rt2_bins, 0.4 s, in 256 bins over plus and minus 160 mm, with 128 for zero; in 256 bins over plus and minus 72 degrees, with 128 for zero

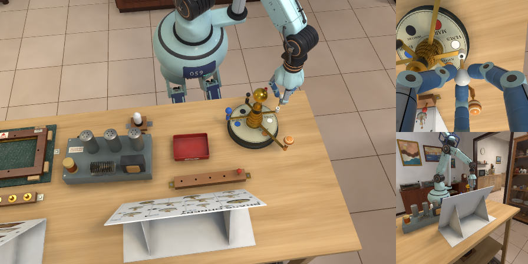R 399 197 185, 0 0 -100, 77 64 0, 16, tips 0 -16 146, 15 8 146, -14 8 146. Base. Camera 1021 -271 1128, -51 14 -85, 26 96 0

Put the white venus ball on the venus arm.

0 128 128 126 128 128 128 252 128 128 128 128 128 128 128 128 128 128 128 128
